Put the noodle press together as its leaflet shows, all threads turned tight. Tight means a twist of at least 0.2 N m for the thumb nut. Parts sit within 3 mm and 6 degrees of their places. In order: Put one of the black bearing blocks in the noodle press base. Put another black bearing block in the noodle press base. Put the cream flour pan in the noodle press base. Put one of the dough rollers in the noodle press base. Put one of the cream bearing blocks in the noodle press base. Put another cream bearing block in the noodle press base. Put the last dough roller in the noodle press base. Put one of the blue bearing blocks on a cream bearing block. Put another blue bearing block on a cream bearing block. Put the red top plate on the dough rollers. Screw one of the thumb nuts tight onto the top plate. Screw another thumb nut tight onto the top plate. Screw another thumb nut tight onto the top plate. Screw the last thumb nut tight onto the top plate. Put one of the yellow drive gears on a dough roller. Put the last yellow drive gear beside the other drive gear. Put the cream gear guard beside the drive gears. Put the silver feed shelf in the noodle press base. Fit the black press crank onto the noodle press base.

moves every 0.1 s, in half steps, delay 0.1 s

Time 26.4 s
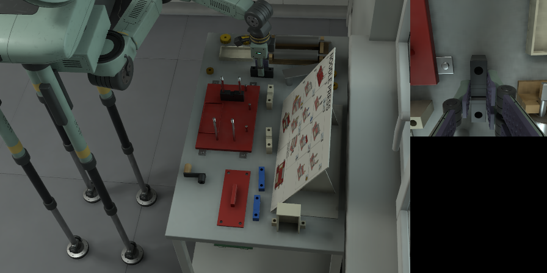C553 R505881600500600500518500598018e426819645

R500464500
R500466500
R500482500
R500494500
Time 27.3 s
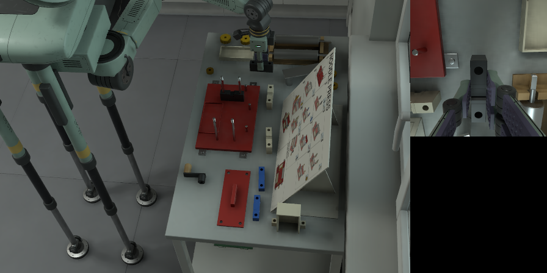C553 R504871598500600500518500598018e426814644

R473424437
R469418431499498502500e508446481
R467420432
R470430438
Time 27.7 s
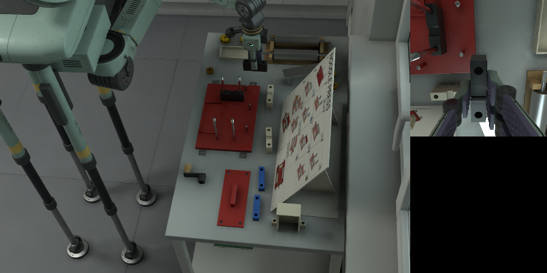C553 R497855584500600500517500598018e428803640

R474448443
R470470434
R463488418500498500500
R458500406
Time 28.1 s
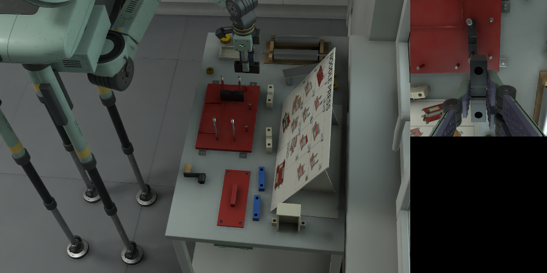C553 R491845570500600500517500599018e431797635

R454502400e545492468
R453500399e557504463
R452500396499498502500
R455500403e559498450
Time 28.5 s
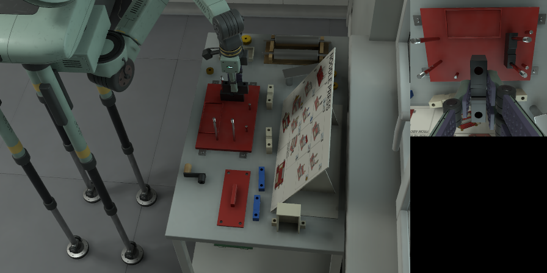C553 R482846551501600501516499599018e439796630

R459502412e561510451
R472512439e544514465
R486522467
R495516488
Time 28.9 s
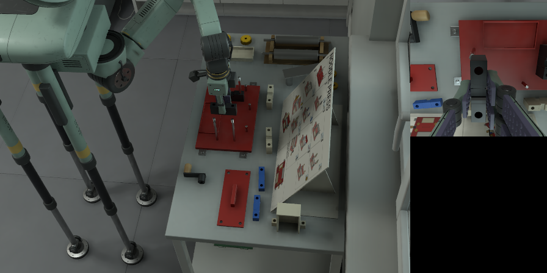C553 R473847532500600501515499599018e452797619

hold
R500500500
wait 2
R499502502
R499506502
